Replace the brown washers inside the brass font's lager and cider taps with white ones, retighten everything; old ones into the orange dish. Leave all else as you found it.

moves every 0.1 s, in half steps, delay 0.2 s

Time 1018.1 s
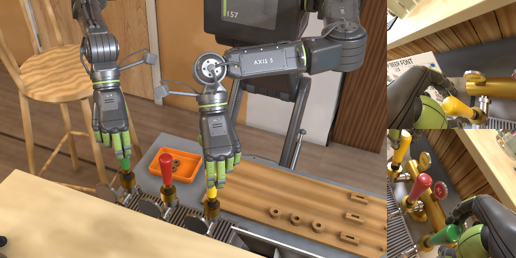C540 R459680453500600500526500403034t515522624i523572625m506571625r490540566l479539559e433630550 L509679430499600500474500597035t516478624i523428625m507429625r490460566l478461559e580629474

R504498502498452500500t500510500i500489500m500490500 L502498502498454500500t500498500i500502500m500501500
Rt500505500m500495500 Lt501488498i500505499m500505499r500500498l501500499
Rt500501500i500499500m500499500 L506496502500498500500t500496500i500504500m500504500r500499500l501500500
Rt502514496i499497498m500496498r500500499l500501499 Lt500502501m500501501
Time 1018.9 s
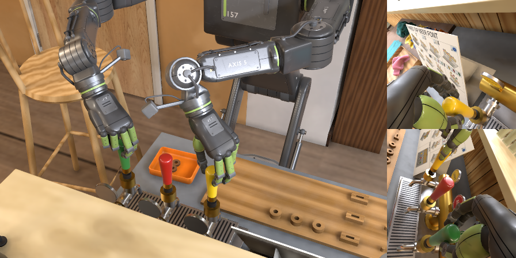C540 R459680453500600500564500423022t515529624i524566625m506565625r490540564l479539558e436636545 L509679430500600500436500576025t516473624i524434625m507433625r490459566l479461559e564630479

R504496502500578502500r500500497l500500498 L506496502500578502500t502473490i499514496m500515495r500500497
R504496502500578500500r500500497l500500498e498458508 L506496502500578502500m500515495l501499498
R502496502500580500500 L504498500500580502500r500500497l501499498
R502496500500584500500r500501497l500501498e515490483 L502498502502582500500r500500497l500499498
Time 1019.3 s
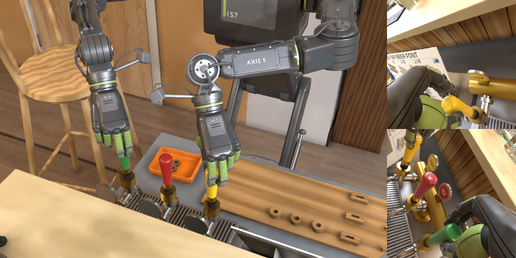C540 R459680453500600500523500403021t514530624i524567625m505565625r490540560l479539555e433631550 L509679430500600500477500597021t517470623i524434625m506433625r490459562l479461556e576629475

R502496500500588500500e524514467 L502498502502586500500
R502496500500590500500 L500498502500588502500t500473489r500499497l500500498
R502496500500588500500r499501499l500501499 L502498502500586502500e544508498
R502496500500586500500 L502498502500586502500m500514494l500499498
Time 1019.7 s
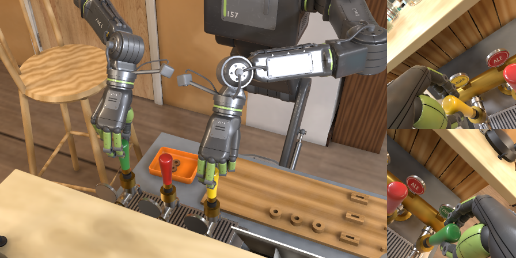C540 R459680453500600500461500408021t514530624i523566625m505565625r491541557l479540552e435627548 L509679430500600500540499592021t517470624i524435625m506433625r490459559l479459553e592630473

R500496502500586500500 L502498500500584502500r499499499
R500496502500584500500r500501499l500501499 L502498502500582500500
R500496502500582500500e575498446 L500498502500582500500
R500496502500582500500t504528489 L500496502500582500500t500474490i497512496r500499499
